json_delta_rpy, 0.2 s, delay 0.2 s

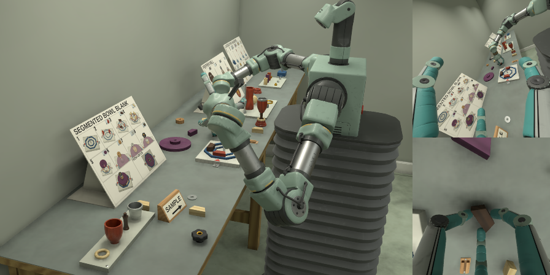R 549 -351 24, 7 -9 -99, -36 -93 6, 38, tips 0 -26 147, 24 14 147, -24 14 147. L 347 335 395, 40 -91 -7, -92 -39 -5, 142, tips 0 82 147, 71 -41 147, -71 -41 147. Base. Camera -27 1539 778, 30 -88 -37, -95 -32 1

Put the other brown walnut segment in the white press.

{"right": {"grip": 0.21, "thumb": {"thumb_x": 0.0, "thumb_y": -3.4, "thumb_z": -0.7}, "index": {"index_x": 3.6, "index_y": 1.9, "index_z": -0.5}, "middle": {"middle_x": 2.7, "middle_y": -1.2, "middle_z": -0.3}}}
